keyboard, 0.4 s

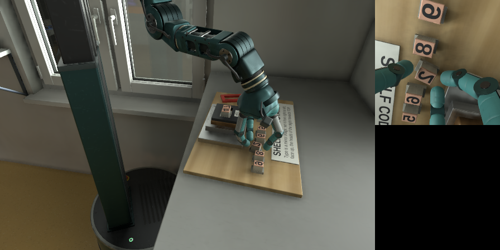R 168 417 525, 0 100 0, -85 0 53, 30, tips 0 -42 152, 12 7 152, -13 7 152. Base. Camera 463, 0 57 82, 100 1 0

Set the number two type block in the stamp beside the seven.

> f6 x1
